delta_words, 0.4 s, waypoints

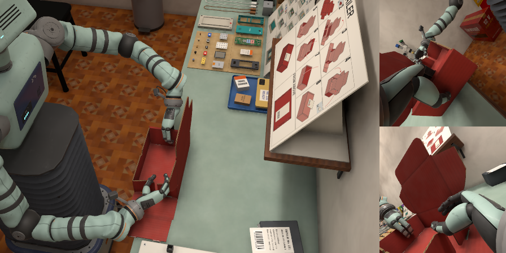R -101 1064 685, 17 14 98, 97 -22 -14, 26, tips 14 21 104, 17 59 105, 4 60 106. L -71 1102 878, 14 98 -14, 26 10 96, 13, tips 12 -30 102, 17 -56 104, 4 -55 104. Base. Camera 1935, 0 76 64, 100 1 0

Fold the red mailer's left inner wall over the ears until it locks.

R right 1 down 2 away 1 tipaway 0 open 2t499498500i500500500m499499500 L right 1 down 2 away 2 tipnear 6 tipleft 1 close 13t503475490i500520493m500514495 B500500500
